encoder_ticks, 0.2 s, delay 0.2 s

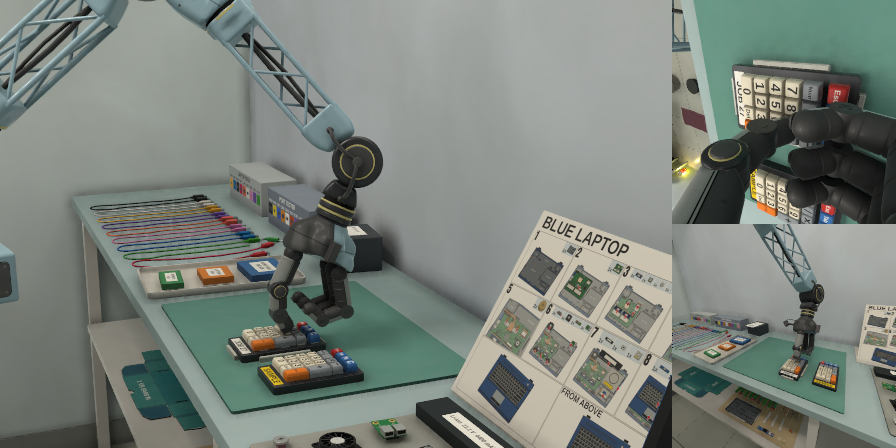R joints 21 42 -16 98 2 65 -22, 530 -348 55, -42 11 -90, 87 -24 -43, 0, tips 0 1 175, 30 14 132, 0 15 132, -30 14 132. Torso joints 438. Camera -206 -1581 561, 54 81 -24, 83 -56 -1
2292,2531,1867,3158,2073,2791,1800,0,0,1,175,30,14,132,0,15,132,-30,14,132,438

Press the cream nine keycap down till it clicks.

2294,2542,1869,3162,2075,2776,1799,0,0,1,177,30,14,132,0,15,132,-30,15,133,437
